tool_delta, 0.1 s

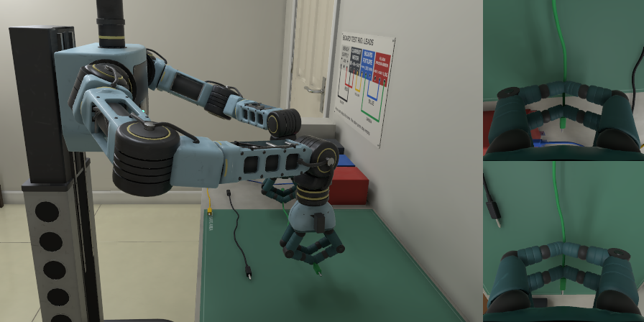R 149 454 715, 5 100 -2, 99 -5 15, 0, tips 19 -4 110, 19 5 108, -19 5 107, -19 -5 107. L 127 470 1032, 5 100 -1, -100 5 6, 0, tips 19 6 109, 19 -5 109, -19 -6 107, -19 5 107. Base. Camera 509, 1 33 95, 100 -3 0

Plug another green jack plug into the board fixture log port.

R526490480492496477500t500507495i500493496m500497498r500503498 L486515476509502522500t500488490i500517485m500512490r500488490 B500500500
